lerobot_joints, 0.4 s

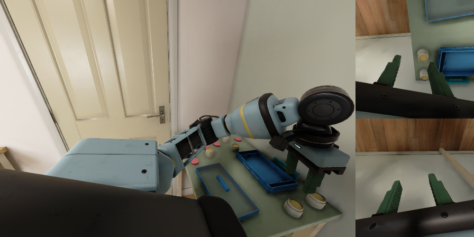R joints 125 33 -76 103 95 -102 57, 497 -128 542, 14 4 -99, -24 97 0, 50. L joints 107 47 -52 107 87 -115 40, 496 261 541, 14 -5 -99, 29 96 0, 50. Torso joints 406. Base. Head 80 23. Camera 131 91 816, 17 91 -39, 98 -18 0
{"right_j1.pos": 125.4, "right_j2.pos": 32.8, "right_j3.pos": -76.4, "right_j4.pos": 103.4, "right_j5.pos": 94.7, "right_j6.pos": -101.6, "right_j7.pos": 57.4, "right_grip.pos": 45, "left_j1.pos": 107.5, "left_j2.pos": 47.1, "left_j3.pos": -52.2, "left_j4.pos": 107.3, "left_j5.pos": 87.2, "left_j6.pos": -114.9, "left_j7.pos": 39.6, "left_grip.pos": 46, "t1.pos": 405.8, "forward.pos": 0.0, "left.pos": 0.0, "turn_left.pos": 0.0, "pan.pos": 79.7, "tilt.pos": 23.0}

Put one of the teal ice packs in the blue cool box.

{"right_j1.pos": 125.4, "right_j2.pos": 32.9, "right_j3.pos": -76.3, "right_j4.pos": 103.5, "right_j5.pos": 94.7, "right_j6.pos": -101.6, "right_j7.pos": 57.4, "right_grip.pos": 45, "left_j1.pos": 107.5, "left_j2.pos": 47.0, "left_j3.pos": -52.3, "left_j4.pos": 107.4, "left_j5.pos": 87.2, "left_j6.pos": -115.0, "left_j7.pos": 39.7, "left_grip.pos": 46, "t1.pos": 405.8, "forward.pos": -5.1, "left.pos": 68.0, "turn_left.pos": -0.6, "pan.pos": 79.6, "tilt.pos": 23.0}
